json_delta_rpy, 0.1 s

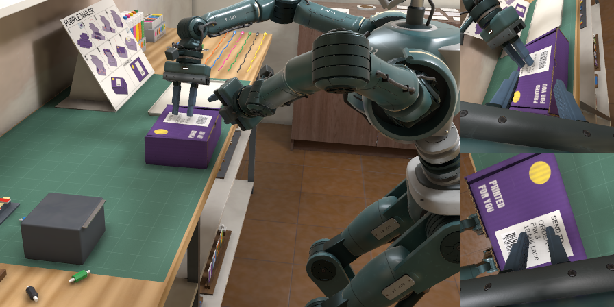R 564 -5 95, 4 38 -92, 100 -9 0, 28. L 449 90 144, 54 -73 -41, -62 -1 -79, 54. Base. Camera 235 1382 615, 13 -90 -41, -99 -16 3

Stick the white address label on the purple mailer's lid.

{"right": {"position": {"x": -9.7, "y": -0.2, "z": -3.0}}, "left": {"position": {"x": -4.5, "y": 21.3, "z": 5.2}, "rotation": {"roll": -2.1, "pitch": -0.5, "yaw": -2.7}, "grip": 0.82}}
